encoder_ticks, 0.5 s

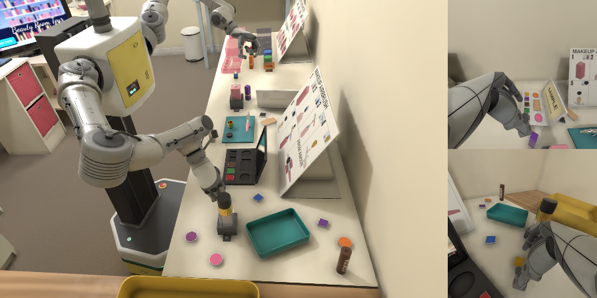R joints 71 62 -91 125 -145 90 -26, 533 -258 29, 33 18 -93, 51 -86 2, 24, tips 15 21 124, 18 75 123, 7 47 80, -11 44 71. L joints 74 122 -101 124 -85 11 -129, 453 420 198, 24 -53 -82, -91 -42 0, 16, tips 16 -28 122, 18 -73 123, 7 -47 80, -11 -44 71. Torso joints 691. Base. Camera 803 -876 778, -30 71 -64, 95 30 -10
2853,2755,1018,3474,396,3073,1754,24,15,21,124,18,75,123,7,47,80,-11,44,71,2892,3436,893,3461,1077,2176,583,16,16,-28,122,18,-73,123,7,-47,80,-11,-44,71,691,0,0,2048

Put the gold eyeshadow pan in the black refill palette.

2852,2759,1017,3474,394,3069,1752,6,16,37,119,19,61,118,7,47,77,-11,44,68,2892,3436,893,3460,1078,2176,582,16,16,-28,122,17,-72,123,7,-47,80,-11,-44,71,691,0,0,2048
